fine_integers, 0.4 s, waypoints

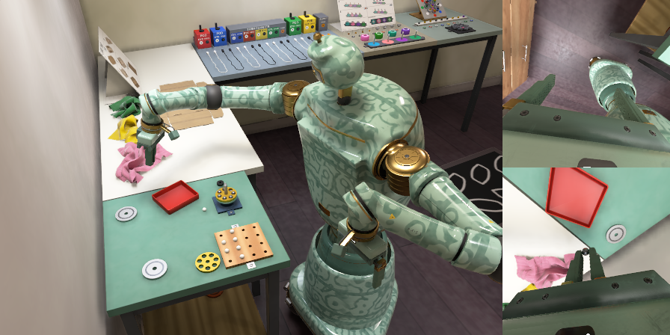R 609 -366 155, 20 -8 -98, 67 74 8, 13. L 313 319 136, -9 0 -100, 0 -100 0, 110. Base. Camera 843 780 924, -38 -71 -59, -87 50 -4
60917,-36550,15477,10664,27214,-14,1300,31304,31946,13579,31366,47,-1372,11000,0,0,0

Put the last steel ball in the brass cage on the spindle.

51048,-33516,15282,13084,26976,908,1100,31306,31961,13584,31372,50,-1360,11000,2,1,1
